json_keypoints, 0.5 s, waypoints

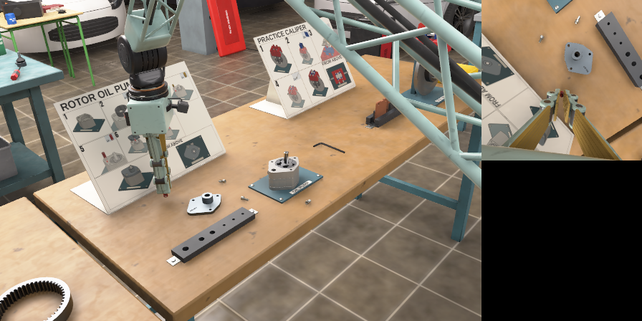R 952 -137 52, 1 0 -100, -72 69 0, 9. Base. Camera 60 378 644, 66 -58 -47, -68 -73 -6
{"arm": {"points": [951.3, -137.0, 171.7, 962.6, -147.2, 51.8, 941.3, -126.7, 51.7]}, "base": [0.0, 0.0, 0.000]}

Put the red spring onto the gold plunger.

{"arm": {"points": [834.1, -288.5, 224.9, 839.0, -297.1, 104.8, 827.8, -280.0, 104.9]}, "base": [0.0, 0.1, 0.000]}
